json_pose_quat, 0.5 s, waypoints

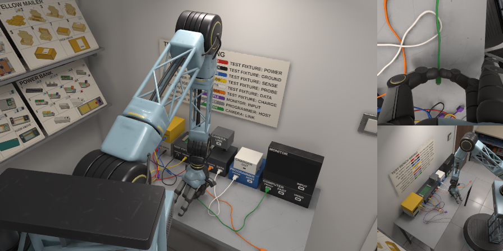R 534 -139 32, -3 2 -100, -78 63 4, 0, tips 0 -15 157, 30 108 170, 0 6 160, -30 111 168. Base. Camera -403 -237 975, 85 12 -52, 15 -99 2
{"arm": {"position": [0.534, -0.139, 0.032], "rotation": [0.009, 0.430, -0.903, -0.017], "gripper": 0.000, "thumb": [0.000, -0.015, 0.157], "index": [0.030, 0.108, 0.170], "middle": [0.000, 0.006, 0.160], "ring": [-0.030, 0.111, 0.168]}, "base": [0.000, 0.000, 0.000]}

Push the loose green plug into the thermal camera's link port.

{"arm": {"position": [0.534, -0.139, 0.042], "rotation": [0.009, 0.429, -0.903, -0.018], "thumb": [0.000, -0.013, 0.156], "index": [0.030, 0.114, 0.166], "middle": [0.000, 0.004, 0.158], "ring": [-0.030, 0.107, 0.170]}}
